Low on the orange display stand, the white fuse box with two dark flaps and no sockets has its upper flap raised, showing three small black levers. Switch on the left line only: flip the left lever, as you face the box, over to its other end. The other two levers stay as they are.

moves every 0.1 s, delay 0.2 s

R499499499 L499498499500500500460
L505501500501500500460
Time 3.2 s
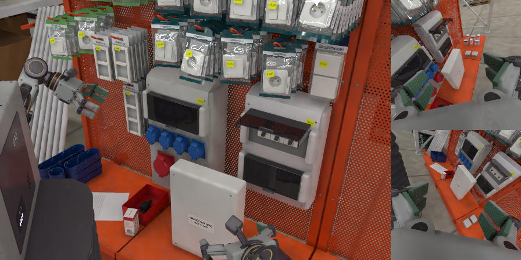C530 R518660406480552583595490530112e459676303 L419658557586550493495496400112e342686484

L513506500501500500460
L524512501502500501460
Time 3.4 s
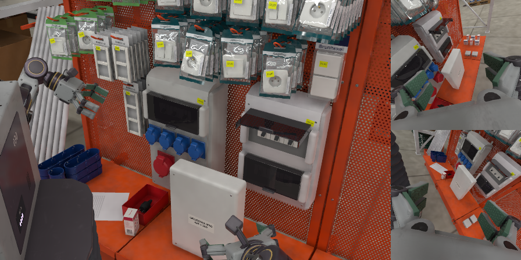C530 R518660406479552583595490530112e459676303 L420658558586550494495496400104e342686484

L533517503503499501460
L539519504504499502460
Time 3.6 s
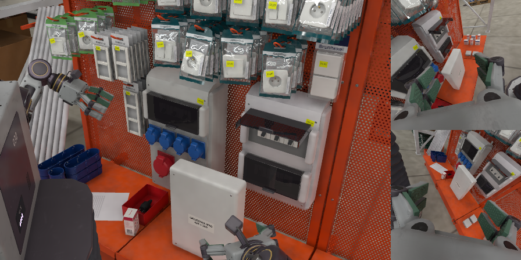C530 R518660406479552583595490530112e459676303 L425661558586551494495497400065e343687484

L543522505504499502460
L545522504504499502469
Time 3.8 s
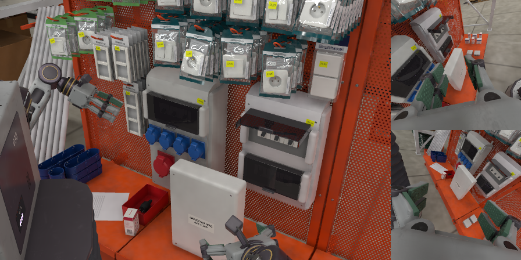C530 R518660406479552583595490530112e459676303 L431664559586552495495499400040e345687485

L546523503503499502500
L546523503503499502500
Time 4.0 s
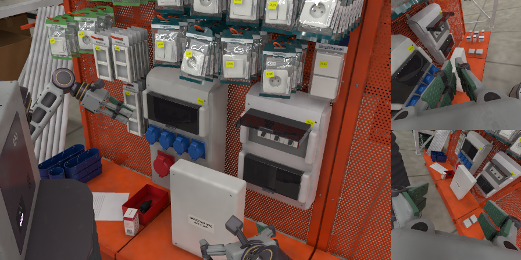C530 R518660406479552583595490530112e459676303 L443671560584554497496502400000e349689487

L546523503504498502500
L546522503504498501500
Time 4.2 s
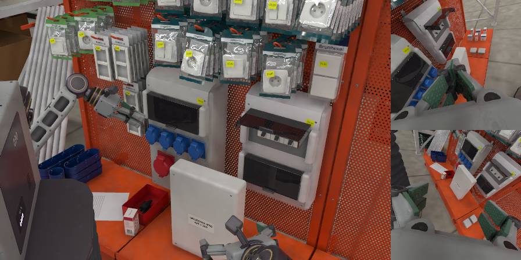C530 R518660406479552583595490530112e459676303 L451675561584555498496503400000e350689488

L545522503504498499500
L545522504504498497500
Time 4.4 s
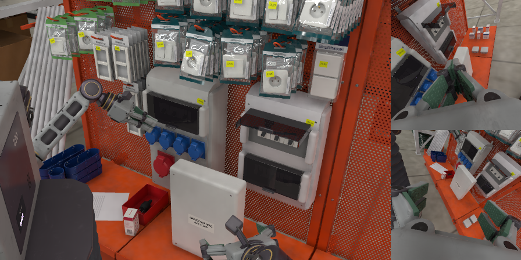C530 R518660406479552583595490530112e459676303 L463682562583556501497506400000e357691492

L546521505504498496500
L547520505504499494500
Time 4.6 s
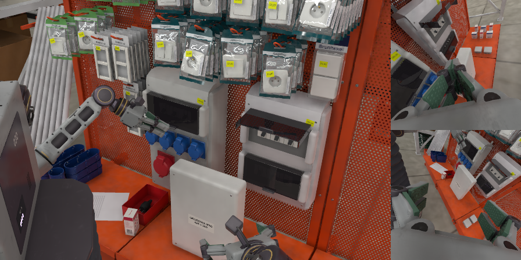C530 R518660406479552583595490530112e459676303 L473687563584554503498509400000e362692493

L548519505504499492500
L548519505504498490500
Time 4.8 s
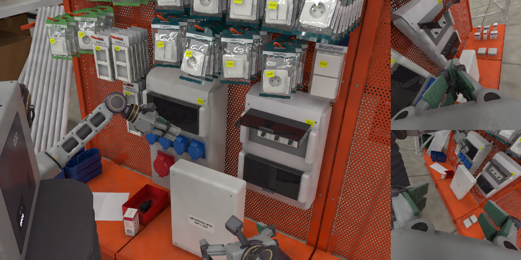C530 R518660406479552583595490530112e459676303 L481690564585552505499511401000e365693493

L548518505504498488500e531506493
L548517505504497486500e533505492
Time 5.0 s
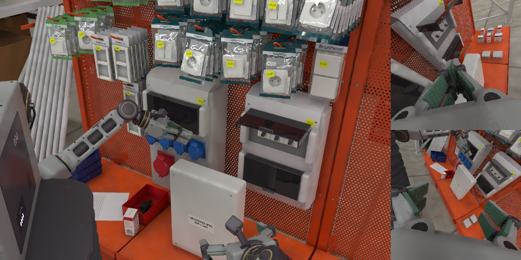C530 R518660406479552583595490530112e459676303 L494696566589545507501514401000e375695492

L549516505504495485500e537504489
L549514504504493485500
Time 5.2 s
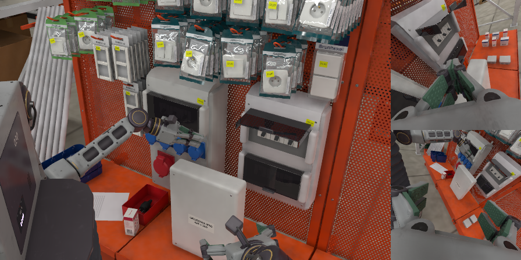C530 R518660406479552583595490530112e459676303 L505700567593536509504516401000e382696491

L549513504504491485500
L548512505503490487500
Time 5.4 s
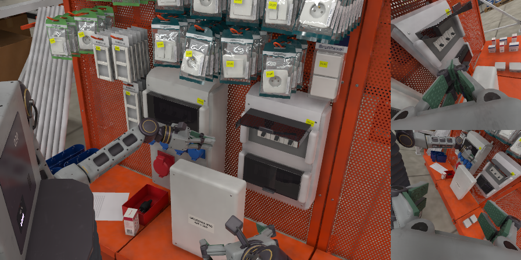C530 R518660406479552583595490530112e459676303 L513703568595528513508518402000e386696490

L544511506502489489500
L541509506502488491500
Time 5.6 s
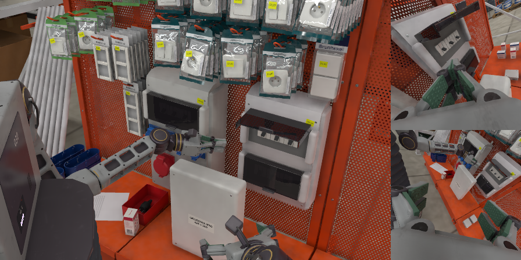C530 R518660406479552583595490530112e459676303 L526707570597515521518519404000e400696486

L538508507501488493500
L535506508501488495500
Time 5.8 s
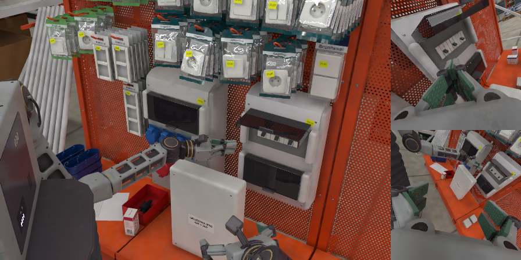C530 R518660406479552583595490530112e459676303 L535709571595508529527519406000e409694484

L532504509501489496500
L528503507500491497500
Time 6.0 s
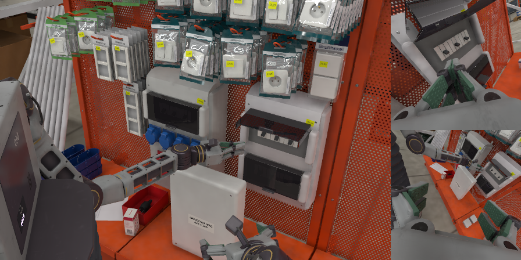C530 R518660406479552583595490530112e459676303 L543711573593503537536519408000e419691482

L521502506500493498500
R499498500 L514501503500494499500
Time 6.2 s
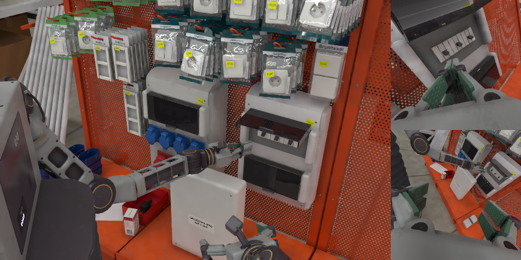C530 R518660406479552583595490530112e459676303 L549712575590501543542518411000e428687482

L507499501
hold
